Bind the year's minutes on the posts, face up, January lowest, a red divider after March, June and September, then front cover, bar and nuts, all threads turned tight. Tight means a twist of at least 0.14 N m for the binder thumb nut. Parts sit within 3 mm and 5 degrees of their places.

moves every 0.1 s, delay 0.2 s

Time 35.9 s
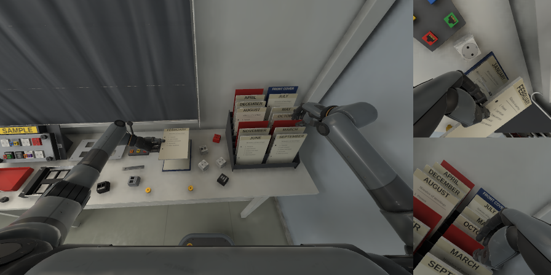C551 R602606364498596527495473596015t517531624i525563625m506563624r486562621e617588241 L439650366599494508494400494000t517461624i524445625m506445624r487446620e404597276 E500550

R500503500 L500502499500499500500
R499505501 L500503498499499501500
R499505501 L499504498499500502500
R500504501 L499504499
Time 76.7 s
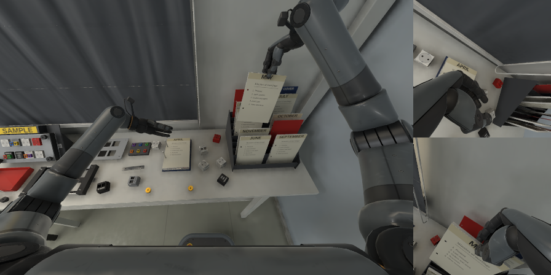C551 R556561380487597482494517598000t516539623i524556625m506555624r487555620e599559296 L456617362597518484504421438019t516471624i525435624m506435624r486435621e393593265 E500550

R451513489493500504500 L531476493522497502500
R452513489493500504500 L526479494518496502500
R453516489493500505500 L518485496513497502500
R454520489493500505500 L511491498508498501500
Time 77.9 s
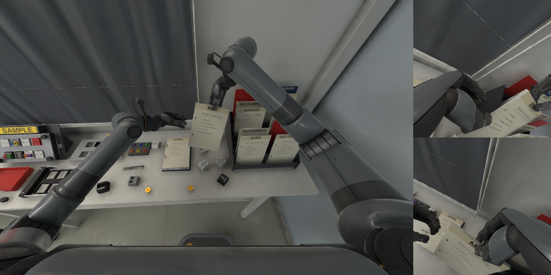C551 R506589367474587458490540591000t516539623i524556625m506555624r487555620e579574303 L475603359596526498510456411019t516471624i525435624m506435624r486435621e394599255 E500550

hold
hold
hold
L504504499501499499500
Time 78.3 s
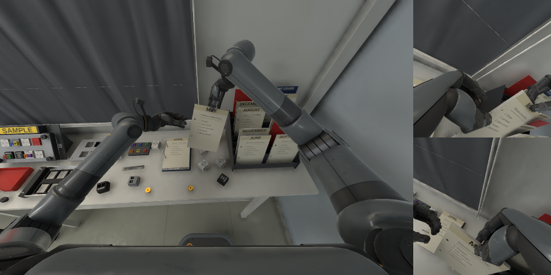C551 R506590367473587458490540591000t517539623i524556625m506555624r487554620e578575303 L474603359596526498510456411019t516471624i525435624m506435624r486435621e394599256 E500550

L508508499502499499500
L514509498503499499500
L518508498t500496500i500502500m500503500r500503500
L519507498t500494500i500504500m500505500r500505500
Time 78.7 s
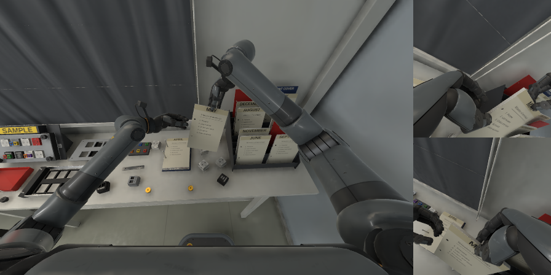C551 R506590367473587458490540591000t517539623i524556625m506555624r487554620e579575303 L477605359597526500511458410019t516471624i525435624m506435624r486435621e395600255 E500550

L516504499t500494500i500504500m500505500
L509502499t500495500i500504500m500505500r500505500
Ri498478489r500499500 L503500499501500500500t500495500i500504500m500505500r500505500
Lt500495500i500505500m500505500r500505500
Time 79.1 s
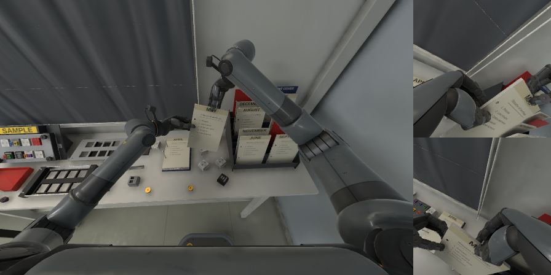C551 R506590367473587458490540591000t517539623i524556625m506555624r487554620e578575303 L484608358597525500511459409009t517465624i525439625m506440625r486440621e399604255 E500550

Rt504523491i499483493m500493497 L500500500t500499500i500505500m500505500r500505500
Rt501508498i500494498m500498499r500499500 Li500505500m500500499r500500499
Rt500499500i500501500m500501500r500500499 Li500505500m500499499r500499499
Ri500502500m500501500r500501500 Lt502484495i500505498m500504498r500502499
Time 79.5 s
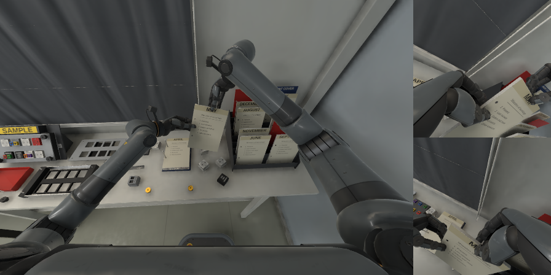C551 R506590367473587458490540591000t517538623i524556625m506555624r487555620e579575303 L484608358597525501511460409003t516464625i524444625m506445625r487445622e400604255 E500550

Rt500499499i500502500m500502500r500502500 Lt504472489i499511494m500509497r500503499
Rt501499499i500503500m500502500r500503500 Lt506464482i499516491m500511495r500504498
Rt500495500i501506500m500506500r499506500 Lt506466483i499517491m500511495r500505498
Ri501506499m500507500r499506500
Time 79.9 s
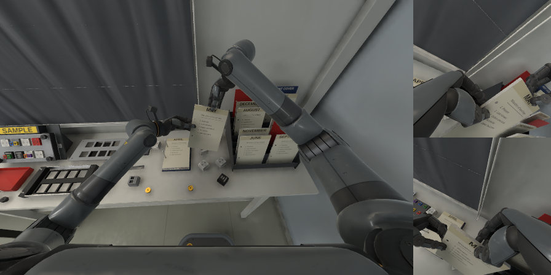C551 R506590367473587458490540591005t516536623i524558625m506558624r487557620e578575303 L484608358597525501511460409000t516462624i524446624m506445625r487444621e400604255 E500550

Ri500503499m500506500r500503501 Lr500504499
Rm500502500r500501501
Ri500499500m500498500
R501496501
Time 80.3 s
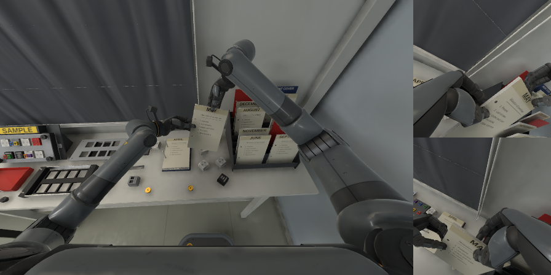C551 R506590367473587458490540591017t516532623i525564624m506565624r486563621e578575303 L484608358597525501511460409000t516461624i524445624m506445625r487445621e400604255 E500550

R503492503
R507488505501500500500
R511486506503499500500
R518490502507498501500 L497501500498500499500
R525498497510497501500 L494503500495499498500i499518492m500512494r500503499
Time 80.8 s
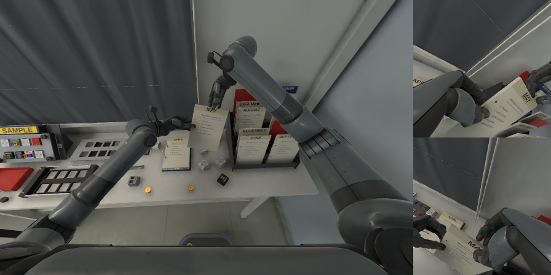C551 R507587368473587459490540591015t516531623i525563624m506563624r486563621e579573303 L484608358597525501511460409000t516461624i524445624m506445625r487445621e400604255 E500550

R532508491514497500500 L489507501492499497500
R536515487517497500500 L483511503489498496500
R539520484518498499500 L478514504485498496500
R538521484518500498500e540517453 L475515504483498495500
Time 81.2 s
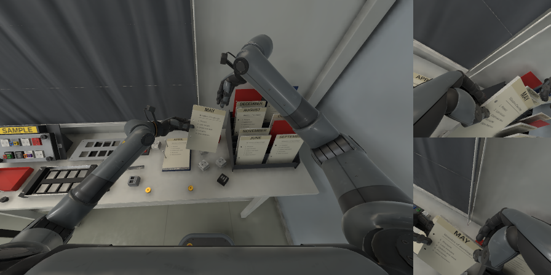C551 R517586368474592471486526595015t516531623i525563624m506562624r486563621e588576297 L482610359597523500511453412000t516461624i524445624m506445624r487446620e399603255 E500550

R536521485517501497500 L474515504483498495500
R534520485517502496500 L474516504483498495500
R533520486517504495500 L474517504483497495500
R532520486516505494500 L473517504482497495500
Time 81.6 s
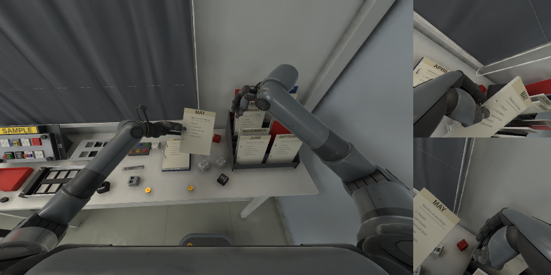C551 R534595363477597497485500599015t516531623i525563624m506562624r486563621e605584277 L471616361599516499510433426000t516461624i524445624m506446624r487446620e396600256 E500550

R530520487515506494500 L474517504482498495500
R528519488515507493500 L474516505483498495500
R525518489514506493500 L474516505483497495500
R521515490512505494500 L475516504483497495500
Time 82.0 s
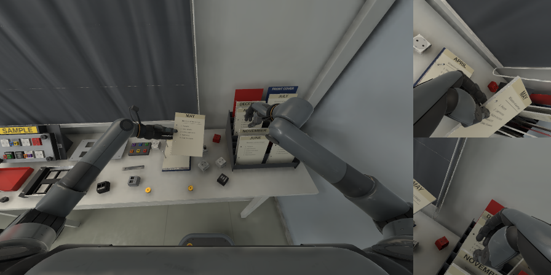C551 R548603358485596522491476597015t516531623i525563624m506562624r486563621e613589256 L460624362600508499506416447000t516461624i524445624m506446624r487446620e395598259 E500550

R515511493509504495500 L475517504483498495500
R509507496505503496500 L475517504483498495500
R504504499 L477518504484498495500
L480520503486498496500
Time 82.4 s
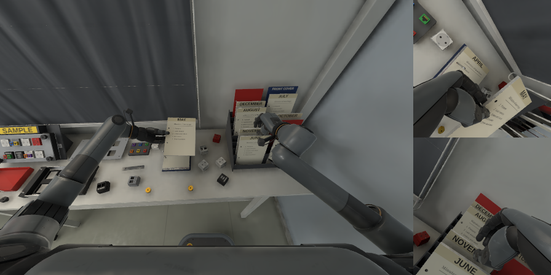C551 R557609354496591540495460591015t516531623i525563624m506562624r486563621e613593241 L449630365600501502501405470000t516461624i524445624m506446624r487446620e396597264 E500550

L486521502491499497500
L492523501494499499500
L497523500
L499520500499500500500
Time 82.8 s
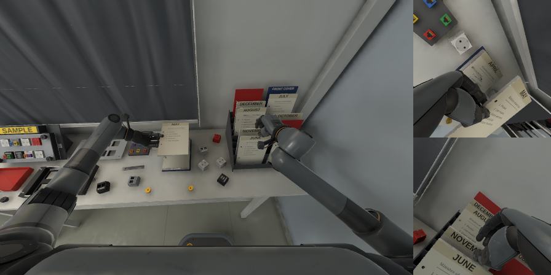C551 R558610354498591542496458591015t516531623i525563624m506562624r486563621e613594239 L440639366600495505496401490000t516461624i524445624m506446624r487446620e399595271 E500550

L500516500
L500510500
L500505500
hold
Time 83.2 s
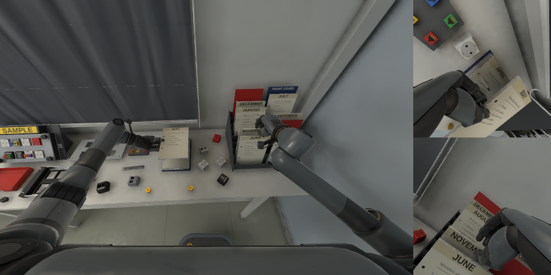C551 R558610354498591541496458591015t516531623i525563624m506562624r486563621e613594240 L439648366600495506495400493000t516461624i524445624m506446624r487446620e403596275 E500550

hold
Lt505468484i498519491m500512493r500501500
hold
hold
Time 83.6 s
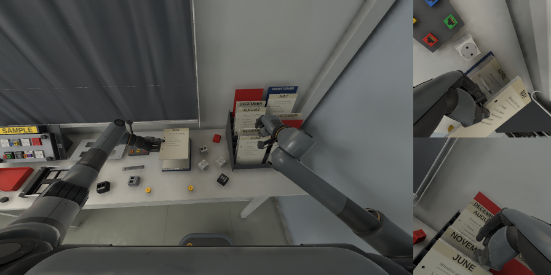C551 R558610354498591541496458591015t516531623i525563624m506562624r486563621e613594240 L439649366600495506496400493000t516461624i524445624m506446624r487446620e404596275 E500550

R501501500 L500501500
R501503500501500500500 L500502500500500499500
R500505500 L500503500500501499500
R499505501 L499504500500501498500
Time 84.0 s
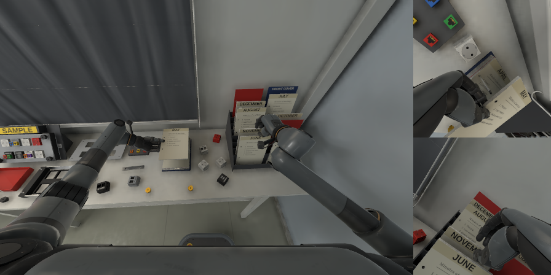C551 R558610354498591541496458591015t516531623i525563624m506562624r486563621e613594240 L439649366600495506496400493000t516461624i524445624m506446624r487446621e404596275 E500550

R500505501 L499505500500501498500
R500505501 L500505500500501499500
R500506500 L501505500
R500505500 L500504500
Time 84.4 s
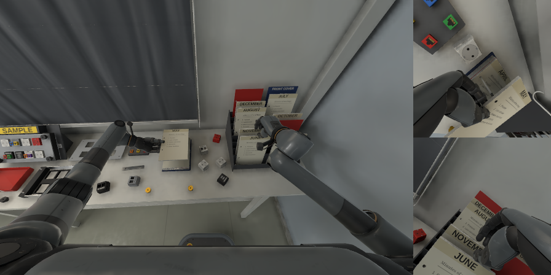C551 R558612354498591542496458590015t516531623i525563624m506562624r486563621e612595239 L438651366600493505493400493000t516461624i524445624m506446624r487446621e406596278 E500550

R500505500 L500504500
R500505501 L500505500
R500505501 L500505500
R500505501 L500504500
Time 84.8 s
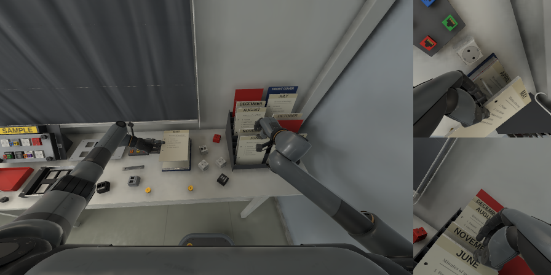C551 R558615354498591542496458590015t516531623i525563624m506562624r486563621e611596238 L439653366600493504494400493000t516461624i524445624m506446624r487446621e407596279 E500550

R500504500501500500500
L500501499
hold
hold
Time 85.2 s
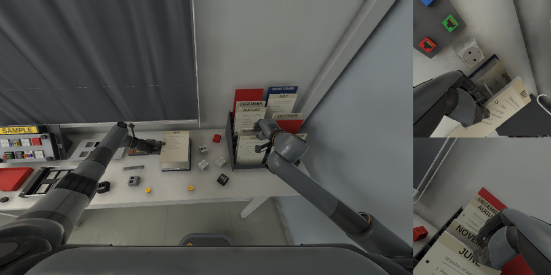C551 R558617355498590543496457590015t516531623i525563624m506562624r486563621e611597238 L438655366600493504494400493000t516461624i524445624m506446624r487446621e408595281 E500550

hold
R500505500 L500502500500500502500
R499510499499500500500 L500504500500500505500t504475489i499514493m500509495
R500514498 L500505500499500507500t501491497i500505498m500503498r500501500
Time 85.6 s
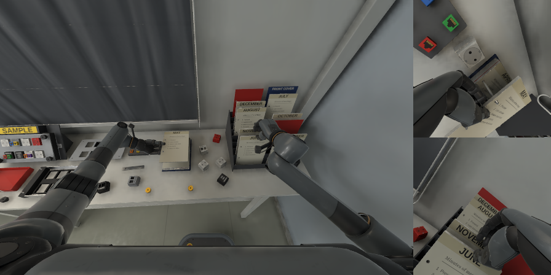C551 R558617355498590543496457590015t516531623i525563624m506562624r486563621e610597238 L438656366600494504494400493000t516461624i524445624m506446624r487446621e408596280 E500550

R500515497499500500500 L500506500499500507500t500501500i500499500m500499500r500499500
R500511497496500500500 L500505499499500507500i500498500m500499500r500498500
R500507498492500499500t500502500i500498500m500498500r500497500e507491510 L500503499498500508500t500501499i500497500m500498500r500497500
R500503498489500499500t500504500i500496500m500496500r501494500e510486518 L501503500497499515500i500497500m500497500r500497500
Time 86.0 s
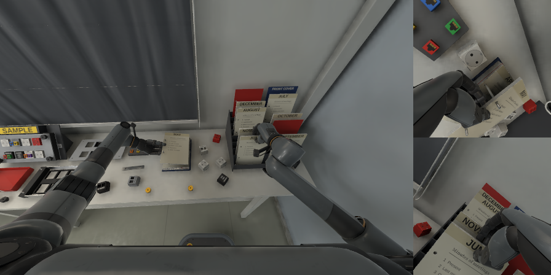C551 R558623354498591541496459591015t516531623i525563624m506562624r486563621e609599236 L438658366600504504504400494003t516464624i524444624m506445624r487445621e407596279 E500550

R500500498487500500500t500504500i500496500m500496500 L501504500496499521500t500504499i501494500m500494500r499494500
R499499498488500500500t500504500i500496500m500496500r501494500 L501505499495499525500t501503499i500496501m500495501e486492495
R499499499490500499500t500499500i500496500m500496500r500499499 L501505499495499526500t501500499i500497501m500496501r500496500
Ri500495500m500496500 L500506500497499525500t501496499
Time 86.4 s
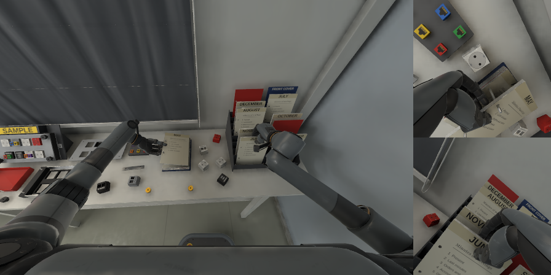C551 R558624353498597526495474597008t516534624i525559624m506558624r486558622e612595242 L438660366596528504528404499016t516472624i525439624m506440624r486440621e403595276 E500550

R500500500498500500500i500495500m500495500 L498507500498500523500t501492499
Rt501501500m500498500 L495510499498500518500t502487498
R500499502t502514496i500495497m500498498r500499500 L493512498498500512500t503482498
R500496504499500500500t503526490i499489495m500496497r500498499 L492513498t503478497
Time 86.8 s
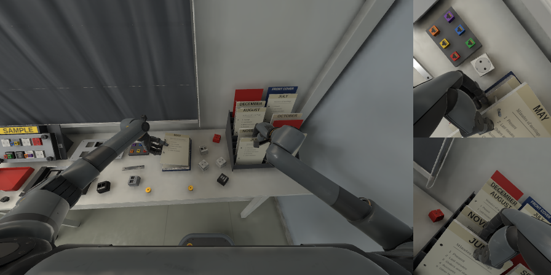C551 R558624352499598519495481598005t516533624i524554625m506554625r487557621e613593247 L437662367581559504559419502029t515483625i525438625m506438625r486438621e400592277 E500550

R499489505498500500500t504533484i499484492m500492495r500496499 L492512498498500503500t504472496
R498478507497500500500t504530486 L490506498t504467495
R497467509496500499500i499482491m500490495 L487501497t505466493i500498500m500498500r500498500
R496459510494500499500r500496498 L486497498499499499500t505464492
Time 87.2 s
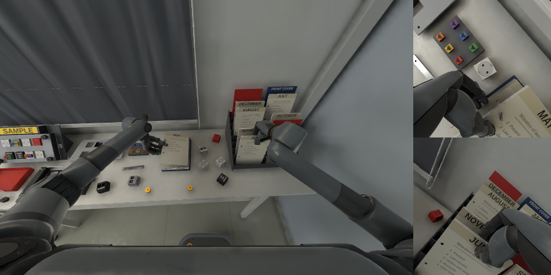C551 R558621353499599517495483598000t516538622i524554624m506555624r487556621e613592249 L434662367577564503564423502034t515488625i525438625m506438625r486438621e399591278 E500550

R496453511493500500500 L487493498500499495500t505467491
R497448511493500500500 L495478500501500488500t499503501
R500446509493500500500 L498467499501500483500t497515505
R501445509493500500500 L500459499502501480500t497517505
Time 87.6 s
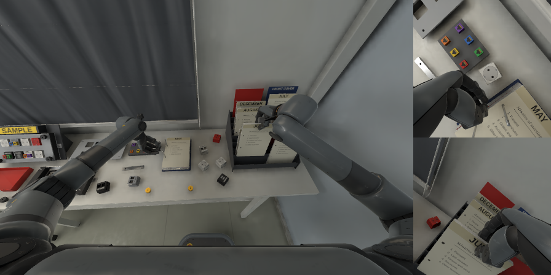C551 R558603356500600508495492600000t516537623i524554624m506554624r487555620e615586258 L432659365580560504560420503000t520452618i525436625m506436625r486436621e398590275 E500550

R499446509492500500500i499484492r500499500 L501457500503503478500
R492454510492500501500 L504460500506505480500
R484464510492500502500 L510466499509507484500
R472477509491500504500 L518472497513510489500t500501500
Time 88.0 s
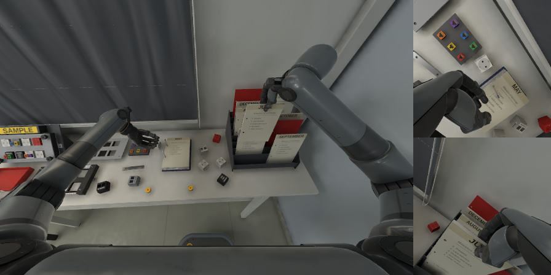C551 R557580360499600497495503600000t516537623i524553624m506554624r487555620e612576275 L432641366594534503534406498017t517470623i525436625m506436625r486436621e393588273 E500550

R461487508490500506500 L525475497517512493500
R453496507489500508500e474486530 L528478496519511495500e497504490
R449501507489500509500e476484526 L529478497521510495500
R448505507489501509500e472491524 L529478496522509496500
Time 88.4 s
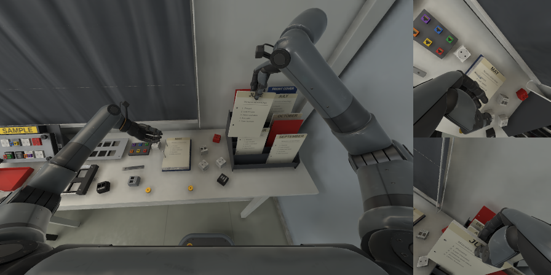C551 R543571363493598482495517598000t516537623i524553624m506554624r487555620e602570290 L441628364598520494518405474018t517471623i525436625m506436625r486436621e392589269 E500550

R450509507489501508500 L530477495522507497500
R455517506490501508500 L531476495522505498500
R460525505492501507500 L532476495522503499500
R469529504494500506500 L533476494523501501500
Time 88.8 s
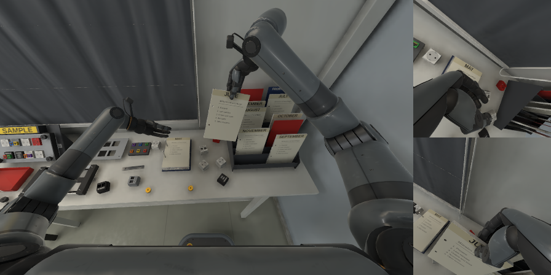C551 R521574366481592466492533594000t516537623i524553624m506554624r487555620e590565300 L454618362598518488508418443019t517471623i525436625m506436625r486436621e392592264 E500550

R476529503495500504500 L533475494523500502500
R485523501497501503500t505530485i499484493m500492496r500498499 L529477494520499502500
R491515500 L524481495517498502500
R496507500499500501500 L517487496512499501500
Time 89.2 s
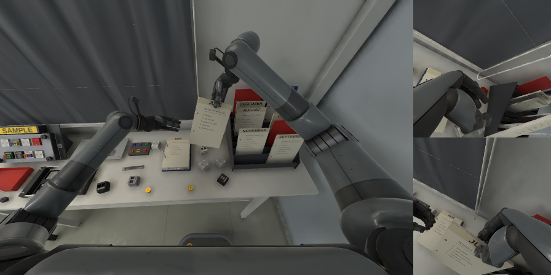C551 R508586367474587457490542590000t516537623i524553624m506554623r487555620e581570304 L468608360597524493508442419019t517471623i525436625m506436625r486436621e393596258 E500550

L511492497507499500500
L505497499503499500500
L501499500501500500500
hold
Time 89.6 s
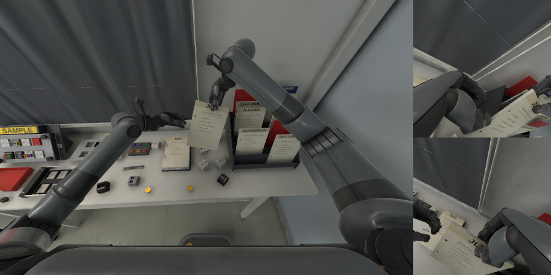C551 R506589367473586456490542590000t516537623i524553624m506554623r487555620e579572303 L474603359597526499511456411019t517471623i525436625m506436625r486436621e394598256 E500550

hold
L505499498500498501500
L511497496500496502500
L516498495500496502500
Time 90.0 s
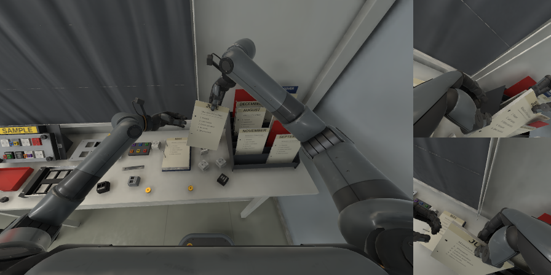C551 R506589367473586457490542590000t516537623i524553624m506554623r487555620e580572303 L475603359596526499511456411019t517471623i525436625m506436625r486436621e394599256 E500550

L520500496500497502500t500498500i500504500m500503500r500502500
L519502498t500496500i499506500m500505500r500504500
L516503499i499506499m500505500r500504500
L509503499t500496500i499507499m500505500r500505500
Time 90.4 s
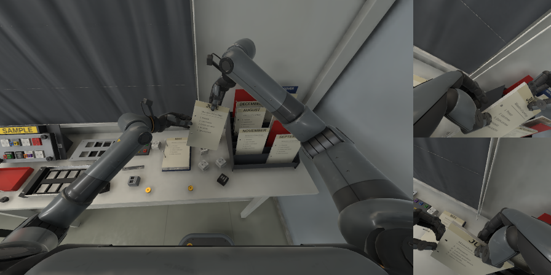C551 R506589367473586457490542590000t516537623i524553624m506554623r487555620e579572303 L482603358596529504517457411016t517470623i525438625m506437625r486437621e397601256 E500550

L503500500t500497500i499506500m500505500r500505500
Lt500497500m500505500r500505500
Rt504523491i499488495m500494498r500499500 Lt500496500m500505500r500505500
Rt501508497i500496498m500498499 Lt501495498i500504498m500501499r501507500
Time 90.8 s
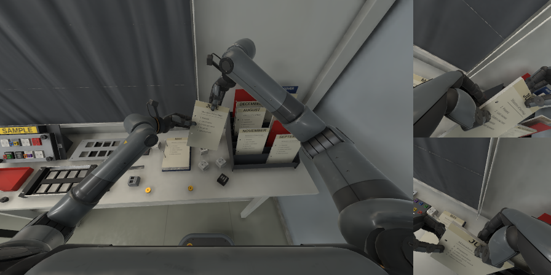C551 R506589367473586457490542590000t516537623i524553624m506554623r487555620e580572303 L485603358596529504517457411005t517466623i524445625m506444625r487443621e399603257 E500550

R500500500t500499500i500501500m500501500r500501500 Lt502482493i499511495m500504497
Rt500499500i500501500m500501500 Lt504471486i499516492m500507495r500504498
Rt500499500i500502500m500502500r500503500 Lt505469485i499517492m500507496r500506497
Rt500499500i500502500m500502500r500503500 Li499518492m500507497
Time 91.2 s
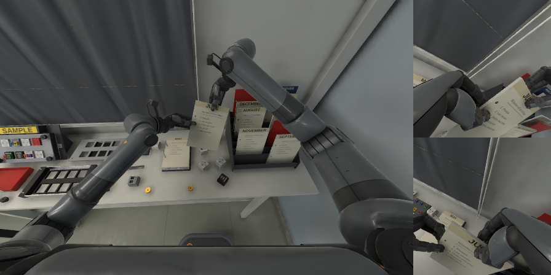C551 R506589367473586457490542590004t516535623i524555624m506555624r487555620e579572303 L485603358596529504517457411001t516464623i524447624m506446624r487447622e399603257 E500550

Rt500496500i501506500m500506500r500505500 Lr500505498
Rt501497500i501507500r500504501
Rr500504501 Li498519491r500505498
Ri500502500
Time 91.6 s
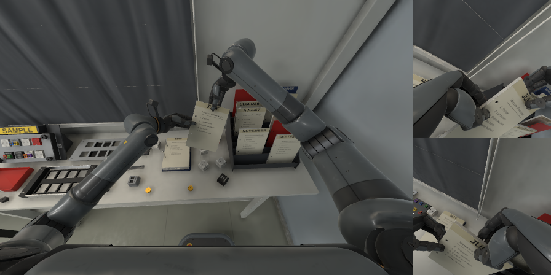C551 R506589367473586456490542590011t516532623i525559624m506559624r486560620e579572303 L485603358596529504517457411000t516463622i524447625m506447624r487448621e400603257 E500550

R500499500m500501500
R501496501
R503492504m500501501
R508487507501499501500
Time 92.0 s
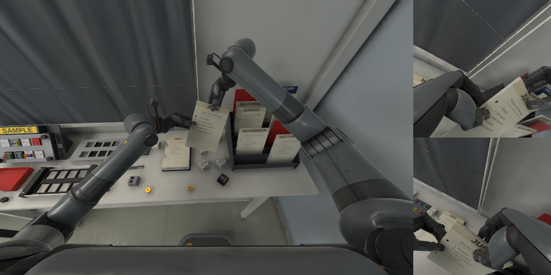C551 R506589367473586456490542590015t517531623i525563624m506562624r486562621e579572303 L485604358595529504517457411000t517463622i524447625m506447624r487448621e399603257 E500550

R514484509502498501500 L500500500
R525486508504497502500 L497502500498500499500
R536490505507495504500 L494504500496500499500
R546497502509493505500 L488508501493499497500
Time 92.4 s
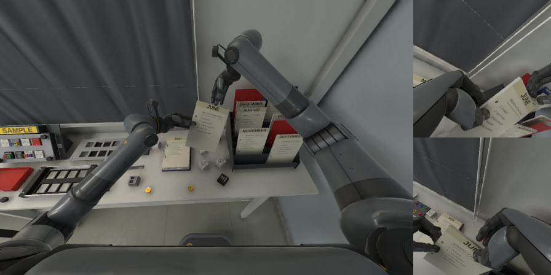C551 R510583371473586458487540591015t517531623i525563624m506563625r486563621e580569304 L485604358596529504517457412000t517463622i524447625m506447624r487448621e400603257 E500550

R552503500511493506500 L483512503489498496500
R554506499512494505500 L478516504486498495500
R554507498512496504500 L475518505484498494500
R554509498513498503500 L472520505483498493500
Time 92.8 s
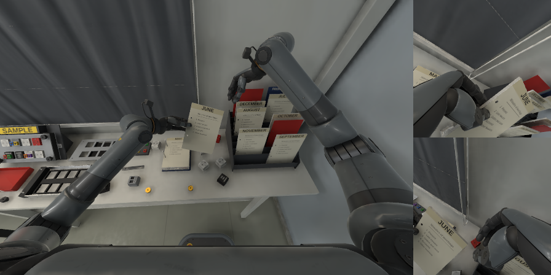C551 R530583372470590468476525594015t517531623i525563624m506563625r486563621e593573296 L479608359597525502517445418000t517463623i524447625m506447624r487449621e398602256 E500550

R553510498514500501500 L473519505483498494500
R553511497514502499500 L473519505483498494500
R553512497515504498500 L473518505484498494500
R551514497515506496500 L473519504483498494500
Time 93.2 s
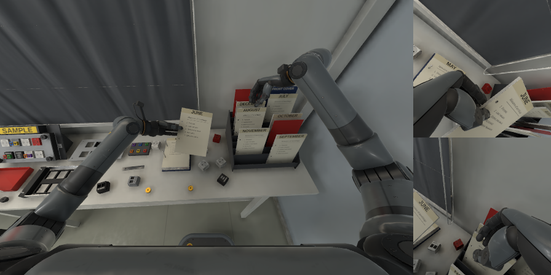C551 R554587372467593486473505596015t517531623i525563624m506563625r486563621e606578281 L467616361599516500513425436000t517463623i524447625m506447624r487449621e396599257 E500550

R548515497514508494500 L473520504483498494500
R544515497514509493500 L473520505483498493500
R542515498514509492500 L473520505483498493500
R540515498514509491500 L473520505483498494500
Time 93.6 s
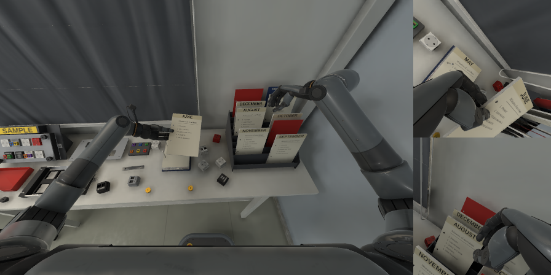C551 R576593372474596510482485597015t517531623i525563624m506563625r486563621e614583264 L456624363600507501507410457000t517463623i524447625m506447624r487449621e395598260 E500550

R537514498513509491500 L474520504483498494500
R534514498512509491500 L476520504485498495500
R528512498510507492500 L480521504488499496500
R520508498507505495500 L486523503491499497500i498520490m500505498
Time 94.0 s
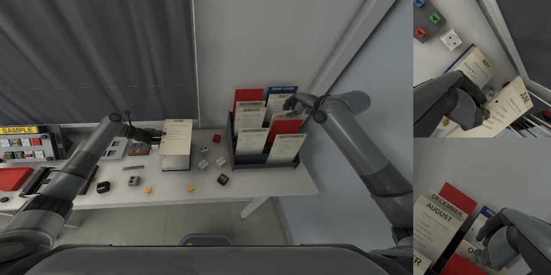C551 R593599372489594532492467594015t517531623i525563624m506563625r486563621e616588250 L444633365600497503498402481000t517463623i524447625m506447624r487449621e397596266 E500550

R512506499505503497500 L492524501494499498500
R506503500502502498500 L497524500
L500521500
L500514500500500500500
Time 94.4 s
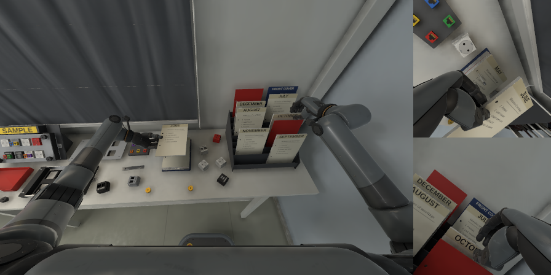C551 R601602371498591542495458590015t517531623i525563624m506563625r486563621e614592243 L439643366600494505494400493000t517463623i524447625m506447624r487448621e401595273 E500550

L500509500
hold
L500501500
L500500500
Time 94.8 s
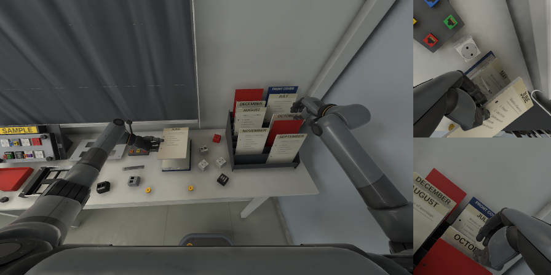C551 R601602372498591542496458591015t517531623i525563624m506563625r486563621e614592243 L439649366600494505494400493000t517463623i524447625m506447624r487448621e404596276 E500550

hold
hold
R500501500 L500500500
R500503501 L500502499500499501500
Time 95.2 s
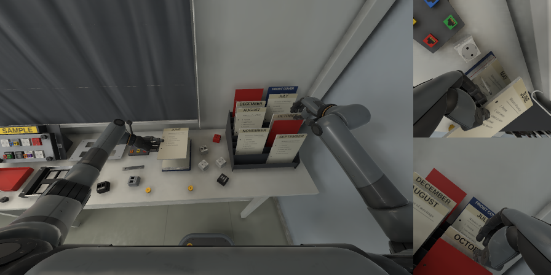C551 R601602372498591542496458591015t517531623i525563624m506563625r486563621e614592243 L439649366600494505495400493000t517463623i524447625m506447624r487448621e405596276 E500550

R499505501 L501503499500499502500
R499505501501500500500 L501504499500498503500
R500505501 L501505499500498503500
R500506501 L500505499499499502500t504471486r500505497
